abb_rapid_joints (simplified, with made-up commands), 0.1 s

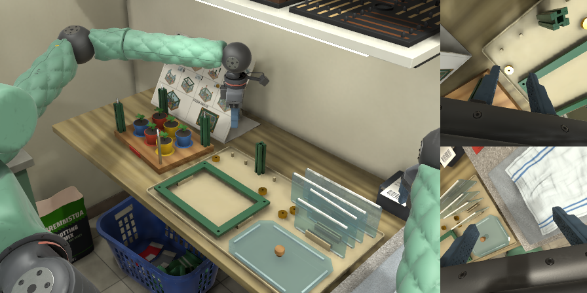R joints 113 81 -86 106 -80 93 -134, 679 -559 308, 31 14 -94, -27 -94 -23, 110. L joints 106 37 -99 95 102 -90 10, 823 138 164, 0 0 -100, -73 -69 0, 41. Torso joints 553. Base. Camera -43 -835 920, 53 64 -55, 77 -64 0
T_ROB_R: MoveAbsJ [112.6,80.5,-86.4,106.4,-80.1,93.1,-134.3], v10, fine, tool0;
T_ROB_R: g_MoveTo 110.0;
T_ROB_L: MoveAbsJ [105.8,37.0,-98.7,94.7,102.2,-89.6,10.0], v10, fine, tool0;
T_ROB_L: g_MoveTo 40.6;
Set_torso [553.3];
Set_base [0.0,0.0,0.0];

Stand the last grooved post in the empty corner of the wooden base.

T_ROB_L: MoveAbsJ [105.8,34.8,-99.1,93.4,102.5,-89.2,20.2], v150, fine, tool0;
